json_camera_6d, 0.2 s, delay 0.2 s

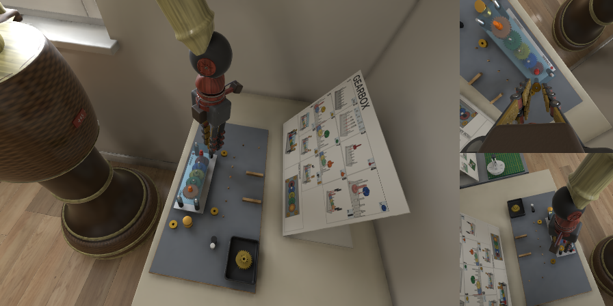R -56 -30 639, -7 57 82, -69 -62 37, 25. Base. Camera 606, 6 -57 -82
{"arm": {"position": [-0.056, -0.030, 0.639], "rotation": [-0.720, 0.541, -0.434, -0.690, -0.622, 0.370], "gripper": 0.025}, "base": [0.000, 0.000, 0.000]}

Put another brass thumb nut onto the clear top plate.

{"arm": {"position": [-0.056, -0.032, 0.635], "rotation": [-0.720, 0.540, -0.435, -0.690, -0.622, 0.370], "gripper": 0.028}, "base": [0.000, 0.000, 0.000]}
